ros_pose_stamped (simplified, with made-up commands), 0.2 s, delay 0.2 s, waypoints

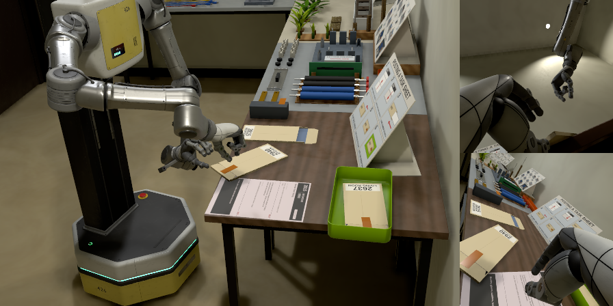R 696 -265 146, 10 22 -97, 39 89 24, 5, tips 16 35 134, 17 66 136, 7 47 80, -11 43 71. L 506 -130 19, 94 -32 -13, -13 4 -99, 37, tips 14 -21 134, 24 -74 136, 6 -73 135, -11 -73 131. Base. Camera 1435 -1561 1000, -44 75 -49, 88 46 -7
right_pose: {position: {x: 0.6956, y: -0.2654, z: 0.1462}, orientation: {x: 0.206, y: 0.971, z: 0.119, w: 0.026}}
right_gripper: {position: 0.0047}
right_thumb: {thumb_x: 0.0161, thumb_y: 0.0355, thumb_z: 0.1342}
right_index: {index_x: 0.0166, index_y: 0.0658, index_z: 0.1358}
right_middle: {middle_x: 0.0072, middle_y: 0.0469, middle_z: 0.0797}
right_ring: {ring_x: -0.0108, ring_y: 0.0434, ring_z: 0.0713}
left_pose: {position: {x: 0.5064, y: -0.1300, z: 0.0194}, orientation: {x: -0.439, y: 0.611, z: -0.536, w: 0.383}}
left_gripper: {position: 0.0365}
left_thumb: {thumb_x: 0.0137, thumb_y: -0.0206, thumb_z: 0.1340}
left_index: {index_x: 0.0245, index_y: -0.0736, index_z: 0.1356}
left_middle: {middle_x: 0.0061, middle_y: -0.0730, middle_z: 0.1354}
left_ring: {ring_x: -0.0109, ring_y: -0.0735, ring_z: 0.1313}
base: {forward: 0.0000, left: 0.0000, turn_left: 0.000}

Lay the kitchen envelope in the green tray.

right_pose: {position: {x: 0.6959, y: -0.2654, z: 0.1462}, orientation: {x: 0.204, y: 0.971, z: 0.119, w: 0.025}}
right_gripper: {position: 0.0058}
right_thumb: {thumb_x: 0.0159, thumb_y: 0.0356, thumb_z: 0.1342}
right_index: {index_x: 0.0162, index_y: 0.0661, index_z: 0.1359}
right_middle: {middle_x: 0.0071, middle_y: 0.0468, middle_z: 0.0798}
right_ring: {ring_x: -0.0109, ring_y: 0.0434, ring_z: 0.0714}
left_pose: {position: {x: 0.5185, y: -0.1341, z: 0.0073}, orientation: {x: -0.423, y: 0.597, z: -0.555, w: 0.396}}
left_gripper: {position: 0.0310}
left_thumb: {thumb_x: 0.0137, thumb_y: -0.0226, thumb_z: 0.1340}
left_index: {index_x: 0.0245, index_y: -0.0706, index_z: 0.1356}
left_middle: {middle_x: 0.0061, middle_y: -0.0724, middle_z: 0.1354}
left_ring: {ring_x: -0.0109, ring_y: -0.0729, ring_z: 0.1313}
base: {forward: -0.0002, left: -0.0003, turn_left: -0.001}
